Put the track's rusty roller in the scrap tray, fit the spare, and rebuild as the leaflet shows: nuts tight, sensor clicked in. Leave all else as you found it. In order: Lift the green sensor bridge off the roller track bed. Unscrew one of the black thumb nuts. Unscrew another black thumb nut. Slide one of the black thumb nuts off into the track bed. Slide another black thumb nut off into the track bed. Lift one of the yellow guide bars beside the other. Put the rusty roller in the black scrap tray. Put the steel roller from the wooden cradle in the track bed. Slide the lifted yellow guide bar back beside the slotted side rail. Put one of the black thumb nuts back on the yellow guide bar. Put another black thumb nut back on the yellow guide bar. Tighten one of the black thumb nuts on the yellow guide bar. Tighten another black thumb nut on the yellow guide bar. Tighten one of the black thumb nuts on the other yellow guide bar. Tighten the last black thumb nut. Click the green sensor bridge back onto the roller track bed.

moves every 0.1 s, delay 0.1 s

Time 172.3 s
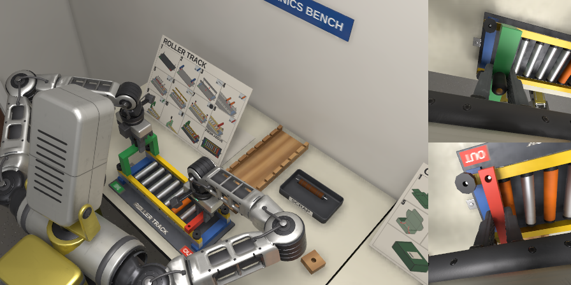C548 R492781426500600500428500569017e538713372 L440764476500600500572500431023e368707481

hold
hold
R500500500500500499517 L500501500500500500519
hold
hold
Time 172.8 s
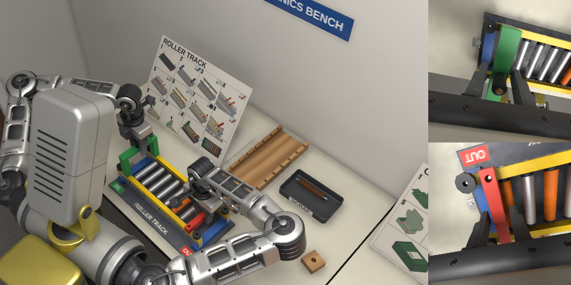C548 R492781426501600500428500569034e538713372 L440764476500600500572500431042e368708481

hold
R500499500 L500498500
R500492500e499493499 L500491500
R500482499 L499483500
R500469498 L498471500
R500460494500500501526 L495462500500500500518
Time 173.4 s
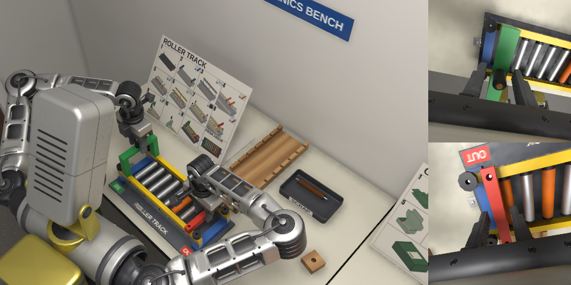C548 R492777426501600500428500569034e538711372 L440761476500600500572500431042e368706481

R501460480 L483466501
R502465466 L468476501
R502472460 L459486501e461502492
R502478461 L458492502e460504490
R501485470 L468497501
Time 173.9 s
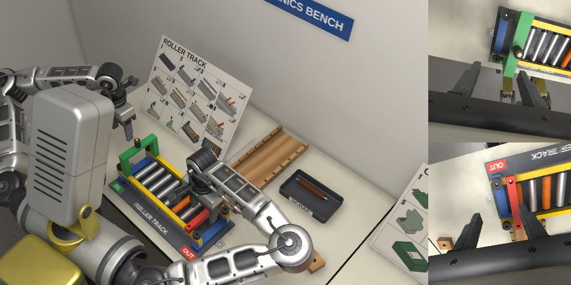C548 R493758413500600501428499569060e540704358 L428746476500600500572500431060e356703477

R501491480 L480498501
R501496490 L491499501
L497500500
hold
hold
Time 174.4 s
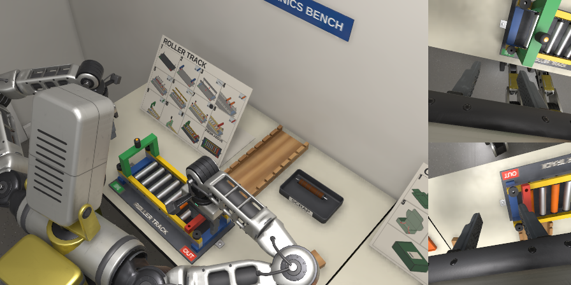C548 R493753403500600500428500569060e540704349 L418745476500600500572500431060e347705474

hold
hold
hold
hold
hold
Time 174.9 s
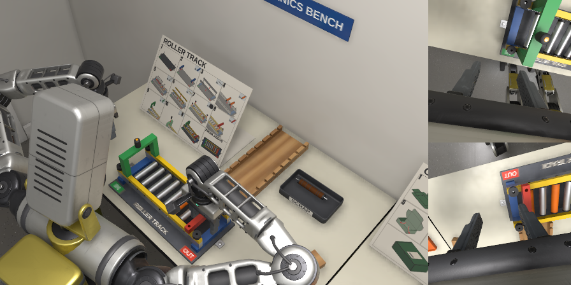C548 R493753403500600500428500569060e540704349 L418745476500600500572500431060e347705475

hold
hold
hold
hold
hold
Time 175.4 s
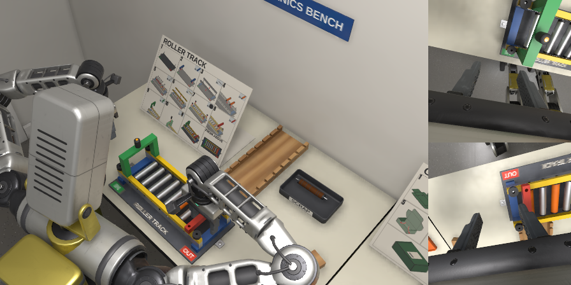C548 R493753403500600500428500569060e540704349 L418745476500600500572500431060e347705475

done
